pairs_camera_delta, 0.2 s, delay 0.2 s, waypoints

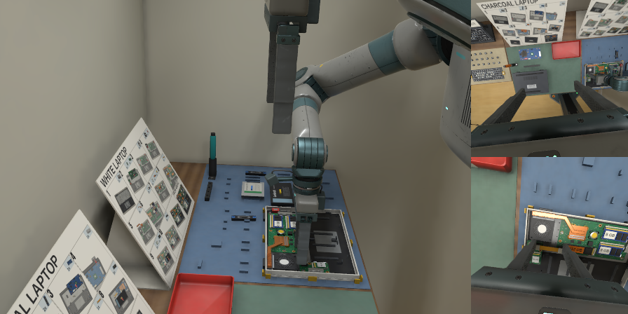R 160 229 1273, -3 92 39, 5 -39 92, 69. L 61 -70 745, -3 92 39, 0 -39 92, 128. Base. Camera 736, 3 -92 -39

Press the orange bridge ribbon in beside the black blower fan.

R: position x=-1 y=+5 z=+2 rotation rx=+0.0 ry=+0.0 rz=-0.1 grip=+5 | L: position x=+0 y=+0 z=+0 rotation rx=+0.0 ry=+0.0 rz=+0.1 | base forward=+0 left=+0 turn_left=+0.0
